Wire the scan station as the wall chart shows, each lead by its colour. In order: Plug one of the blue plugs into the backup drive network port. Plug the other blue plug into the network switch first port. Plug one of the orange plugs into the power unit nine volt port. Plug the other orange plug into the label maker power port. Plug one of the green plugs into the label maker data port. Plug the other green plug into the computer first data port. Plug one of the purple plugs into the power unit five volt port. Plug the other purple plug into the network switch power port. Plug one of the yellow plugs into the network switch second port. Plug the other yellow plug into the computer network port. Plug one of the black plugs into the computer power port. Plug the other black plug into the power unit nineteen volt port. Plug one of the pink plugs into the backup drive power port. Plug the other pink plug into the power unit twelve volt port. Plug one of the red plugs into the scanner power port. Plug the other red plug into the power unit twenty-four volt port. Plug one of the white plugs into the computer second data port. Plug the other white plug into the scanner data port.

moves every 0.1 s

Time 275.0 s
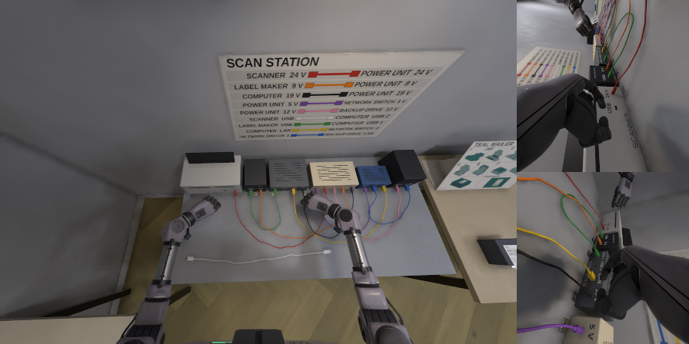C566 R565711304498577564402487513007t516531609i522563610m505544574r489540566l473538559e583651196 L443711300498570571403515482007t515469609i522438610m505457574r489460566l473462559e426651187 E500566

R503501488491517491500 L496501489486486507500
R504500486489522489500 L495500487483482508500
R505501483487525489500t500499500 L493500486481479508500
R506501483486526490500 L492500486481478506500
R506501483487526492500 L492501486481477505500
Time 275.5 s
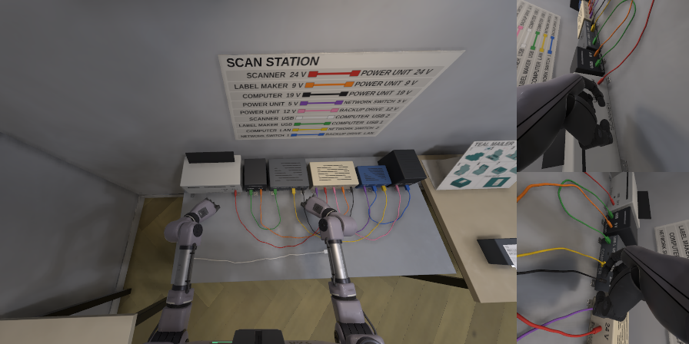C566 R569712296531585542413509548014t516526609i523567610m505544574r489540566l473538559e564653188 L439712292471585543412494453013t515474609i523434610m505457574r489460566l473462559e443653184 E500566

R507501482487527493500 L491501484482475504500
R508501481488528495500 L491501484484474502500
R509501480489529496500 L489501482486474500500
R509502478491530497500 L487501481488473499500
R511502476494530498500 L485502479492471499500
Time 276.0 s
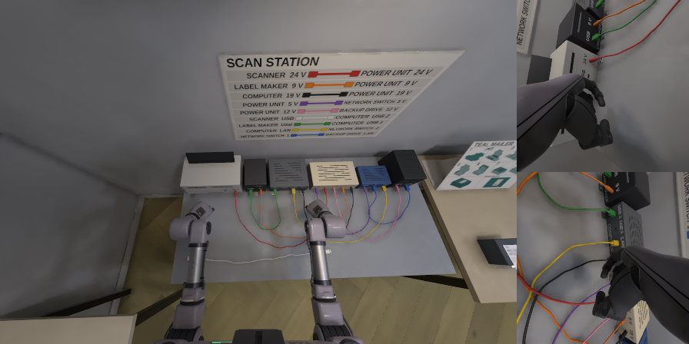C566 R574712286548587508441525577014t516526609i523567610m505544574r489540566l473538559e551653187 L434712283459591507437477426013t515474609i523434610m505457574r489460566l473462559e451653186 E500566

R513502474497530498500 L483502478496471500500
R515502473503529497500 L481502476502471502500
R514503471508527495500 L479501475508473505500
R515503468512527492500 L478502471510473508500
R515502465513525490500 L478502470509475511500
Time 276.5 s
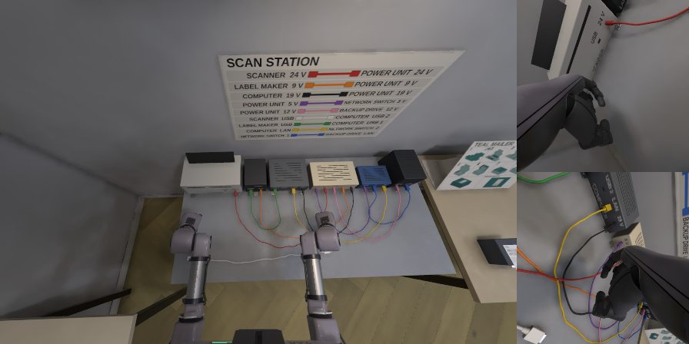C566 R581713269550585485493521598014t516526609i523567610m505544574r489540566l473538559e547650176 L423713269459590487487480403013t515474609i523434610m505457574r489460566l473462559e452650175 E500566

R514502460516521487500 L478502469508475514500
R513503453517516485500 L479502464507476516500
R507507449517506486500 L483503454508479518500
R502511453516497489500 L489504448510484518500
R500516466511494493500 L500507449512493515500
